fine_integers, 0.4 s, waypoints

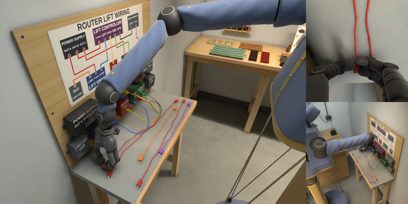R 769 254 13, 5 20 -98, -98 20 -1, 5, tips 0 -17 160, 15 6 162, -15 14 161. Base. Camera 335 681 768, 33 -74 -58, -91 -40 0
76889,25435,1341,-18806,22982,1831,457,0,-1697,15958,1517,647,16166,-1517,1373,16070,0,0,0

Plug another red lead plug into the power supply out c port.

76715,24656,4587,-16492,24570,1612,0,0,402,14559,1517,-1255,14968,-1517,-329,15071,-30,1,-2
